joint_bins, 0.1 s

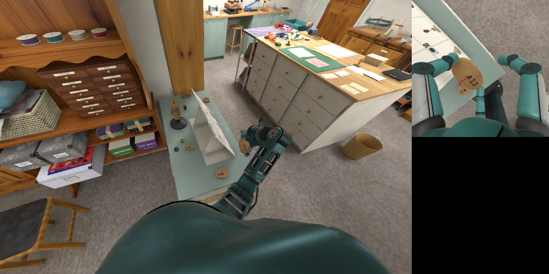R joints 65 32 96 46 -97 120, 384 -415 937, 21 -14 -97, -96 -20 -18, 88, tips 0 -54 152, 40 23 152, -49 28 153. Torso joints 653. Base. Head -24 52. Camera 99 -31 1541, 56 -25 -79, -41 -91 0

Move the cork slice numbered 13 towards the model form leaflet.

128 123 125 115 128 122 125 128 128 128 128 128 128 128 128 128 128 128 128 128 128 128
